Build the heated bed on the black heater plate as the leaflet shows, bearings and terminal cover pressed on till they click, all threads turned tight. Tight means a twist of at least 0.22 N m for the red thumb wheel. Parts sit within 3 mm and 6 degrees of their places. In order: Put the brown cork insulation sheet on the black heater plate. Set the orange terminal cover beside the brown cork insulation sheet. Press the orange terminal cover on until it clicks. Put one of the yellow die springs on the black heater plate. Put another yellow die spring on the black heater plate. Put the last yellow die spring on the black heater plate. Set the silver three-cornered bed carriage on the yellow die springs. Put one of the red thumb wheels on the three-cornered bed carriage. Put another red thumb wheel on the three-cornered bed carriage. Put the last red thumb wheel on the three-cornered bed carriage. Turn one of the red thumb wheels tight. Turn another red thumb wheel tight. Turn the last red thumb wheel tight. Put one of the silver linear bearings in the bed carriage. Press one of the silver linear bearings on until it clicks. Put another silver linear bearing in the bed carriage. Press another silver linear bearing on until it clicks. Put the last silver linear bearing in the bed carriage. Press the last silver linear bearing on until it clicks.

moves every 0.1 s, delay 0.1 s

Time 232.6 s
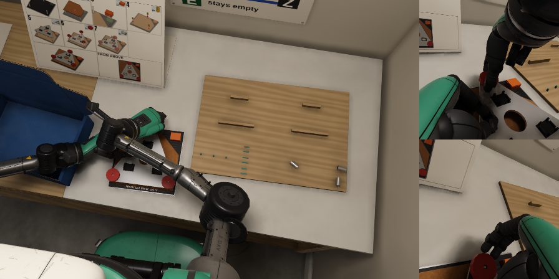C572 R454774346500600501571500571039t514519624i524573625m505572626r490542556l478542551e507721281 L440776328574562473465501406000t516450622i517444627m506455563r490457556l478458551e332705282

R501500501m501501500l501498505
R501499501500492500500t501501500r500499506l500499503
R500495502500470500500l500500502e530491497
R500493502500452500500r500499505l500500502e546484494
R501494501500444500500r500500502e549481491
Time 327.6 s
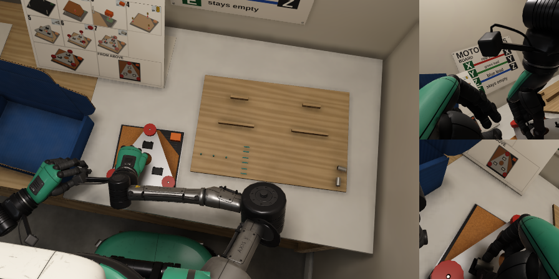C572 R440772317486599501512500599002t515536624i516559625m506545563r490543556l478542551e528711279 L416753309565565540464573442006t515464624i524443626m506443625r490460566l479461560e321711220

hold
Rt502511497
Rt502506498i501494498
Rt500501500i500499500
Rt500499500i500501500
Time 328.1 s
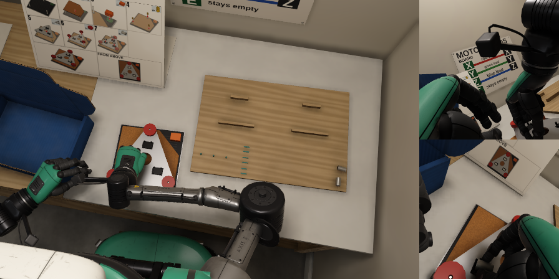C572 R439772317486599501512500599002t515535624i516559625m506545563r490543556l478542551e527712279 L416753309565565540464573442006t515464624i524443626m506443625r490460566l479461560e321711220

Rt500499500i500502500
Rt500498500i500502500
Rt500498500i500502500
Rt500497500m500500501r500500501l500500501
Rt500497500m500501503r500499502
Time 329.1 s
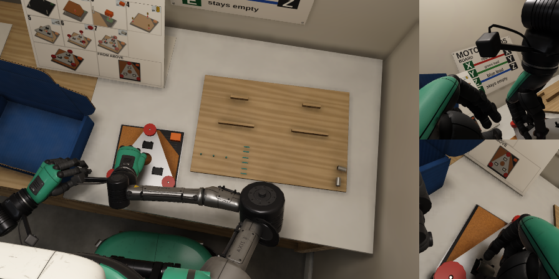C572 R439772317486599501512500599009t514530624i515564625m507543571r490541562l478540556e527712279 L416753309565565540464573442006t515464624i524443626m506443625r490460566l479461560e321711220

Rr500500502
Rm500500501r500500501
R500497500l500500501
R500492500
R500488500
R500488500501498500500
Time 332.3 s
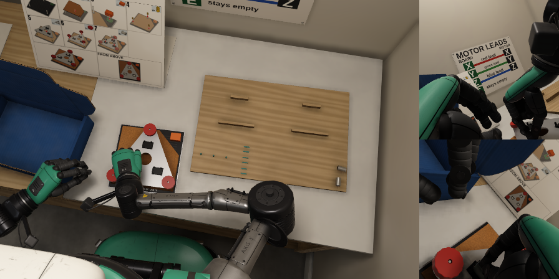C572 R439771317494598517474482595000t511545622i517551624m507545564r490542557l478542552e532707279 L416753308565565540464573442006t515464624i524443626m506443625r490460566l479461560e321711220

Rt505504500i502494498m500499504r500499503l501499503
Rr500499503l501499503
Rm500500503r500499503
R502507504t504503500i500494498
R502497504t505495501i499500499m500500503r500500502l500500502
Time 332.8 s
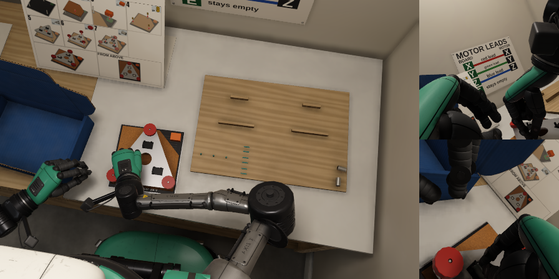C572 R439771317494598517474482595000t511546622i518553626m507544568r490541561l479540555e532707279 L416753308565565540464573442006t515464624i524443626m506443625r490460566l479461560e321711220

R509487503500503501500t504485502i498509500m500500504r500500502
R525479499501508503500t503483501i498513500m500500504r500500503e521489489
R538481495502513504500i498512500l500500502e528489482
R543490494502516504500r500500502
R545497495502518505500r500500502
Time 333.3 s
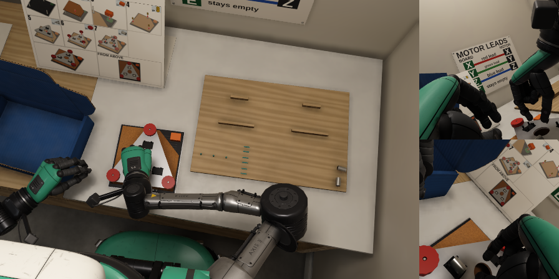C572 R448764317493598518485481597010t515529624i516564625m507544574r490541564l479540558e539703275 L416753309565565540464573442006t515464624i524443626m506443625r490460566l479461560e321711220

R547500496502519505500l500499501
R550501496502519505500e526493468
R552501495502518505500e525489466
R552501494503518504500e523488466
R552501494503518504500e520487466
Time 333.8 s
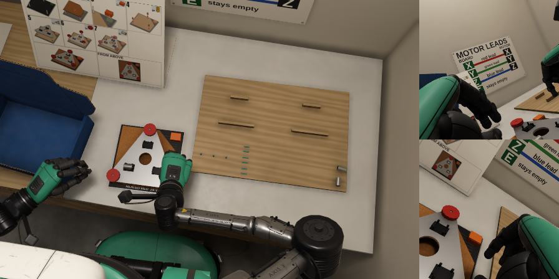C572 R474763315491597525520478595013t515527624i515566625m507544574r490541566l478539559e554700258 L416753309565565540464573442006t515464624i524443626m506443625r490460566l479461560e321711220

R552501494502519505500e518486466
R552500495502519505500e515485467
R551500495502518505500e512484468
R551500495502518505500e510483469
R552500494502519505500e508483471
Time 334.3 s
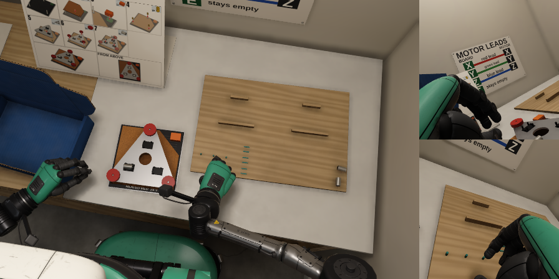C572 R502764312491594532552477582013t515527624i515566625m507544574r490541566l478539559e563692240 L416753309565565540464573442006t515464624i524443626m506443625r490460566l479461560e321711220

R552500494502519505500
R551500495502518505500
R551500495502518505500
R551500495503519505500
R551500495502519505500
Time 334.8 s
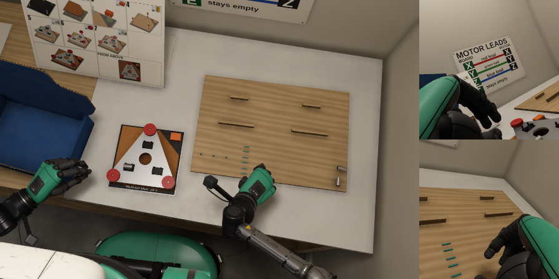C572 R529764310494592538579481559013t515527624i515566625m507544574r490541566l478539559e566683225 L416753309565565540464573442006t515464624i524443626m506443625r490460566l479461560e321711220

R551499495502518505500
R551499495502518504500
R551500495502518505500
R550500495503519505500
R549500495503519505500
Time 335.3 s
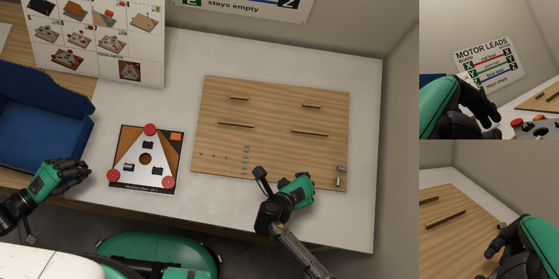C572 R556764307499590543595488529013t515527624i515566625m507544574r490541566l478539559e566678217 L416753309565565540464573442006t515464624i524443626m506443625r490460566l479461560e321711220

R545501496502518505500
R542504496502518505500
R541509496502516504500
R538514497501514503500
R532519497501513503500
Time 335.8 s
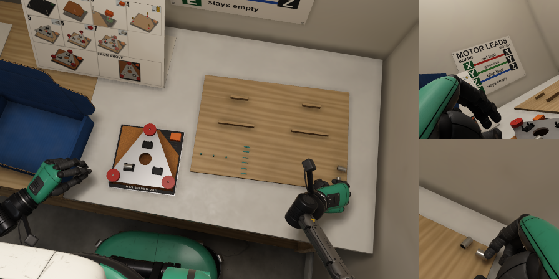C572 R581766305505589546600496496013t515527624i515566625m507544574r490541566l478539559e566677216 L416753309565565540464573442006t515464624i524443626m506443625r490460566l479461560e321711220

R522517498501510503500
R511509498
R503502499500502500500
hold
hold
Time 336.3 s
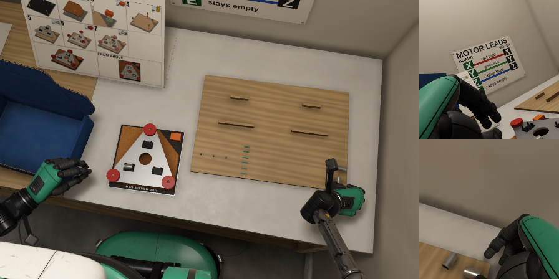C572 R591773304508588546598500482013t515527624i515566625m507544574r490541566l478539559e566679220 L416753309565565540464573442006t515464624i524443626m506443625r490460566l479461560e321711220

R501507507500496500500
R503515514500493500500
R502517511
R501513505
R500508501
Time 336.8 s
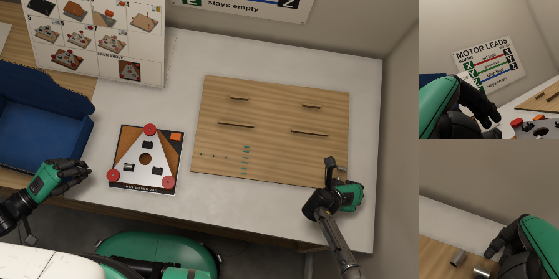C572 R592778308506588546599500487013t515527624i515566625m507544574r490541566l478539559e566682223 L416753309565565540464573442006t515464624i524443626m506443625r490460566l479461560e321711220

R500505499
R500502499
hold
hold
Rt500504500i500496500
hold
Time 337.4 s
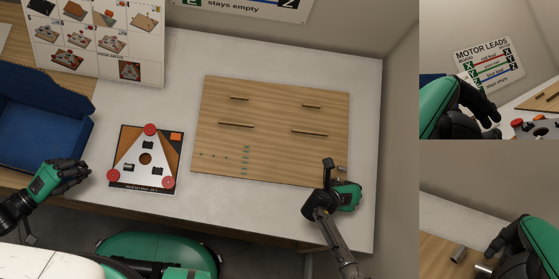C572 R592780308506588546599500487013t515527624i515566625m507544574r490541566l478539559e566684225 L416753309565565540464573442006t515464624i524443626m506443625r490460566l479461560e321711220

Rt500504500i500496500
Rt500504500i500496500
Ri500496500
Rt500503500i501496500
Rt500504500i501496500
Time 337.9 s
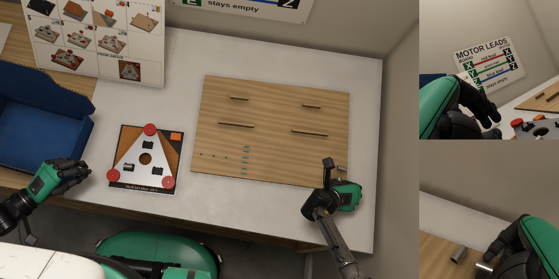C572 R592780308506588546599500487005t515533624i515561625m507544574r490541566l478539559e566683225 L416753309565565540464573442006t515464624i524443626m506443625r490460566l479461560e321711220

Rt500501500i500498500
Rt500505498i500495498m500500499r500500498l501500499
Rt500509497i501491497m500500497r500500497l501500497
hold
Rt501510497i502491497m500500497r500500497l501500497
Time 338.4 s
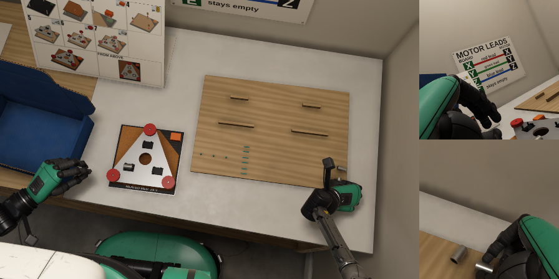C572 R592780308506588546599500487002t515534624i516558625m507544572r490541564l479539558e566683225 L416753309565565540464573442006t515464624i524443626m506443625r490460566l479461560e321711220

Rm500500497r500500497l501501498
Rt501510497i501490497m500500497l501501498
Rt501511497m500500497r500500497l500500498
Rm500500497l500500498
Ri502490496m500500497r500500497l500500498
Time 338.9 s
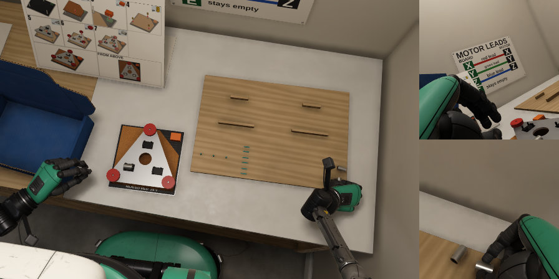C572 R592780308506588546599500487002t515534624i516558625m507544568r490541561l479540555e566683225 L416753309565565540464573442006t515464624i524443626m506443625r490460566l479461560e321711220

Rm500500497l500501498
R500501500
Rm500501498r499501498l500501499
hold
hold
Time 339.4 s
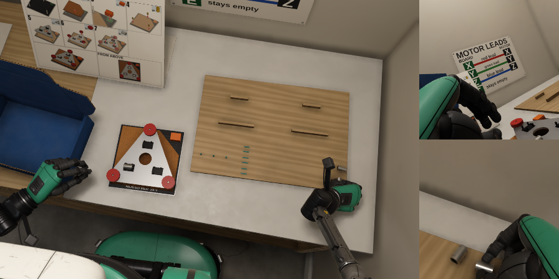C572 R592780308506588546599500487002t515535624i516558625m507544564r490541557l479541552e566684225 L416753309565565540464573442006t515464624i524443626m506443625r490460566l479461560e321711220

R497487500500498500500
R492475502499496500500t502511497i501490497m500500499r500502499l500501499
R477469505499491499500
R462471507499486499500
R457480509498484498500
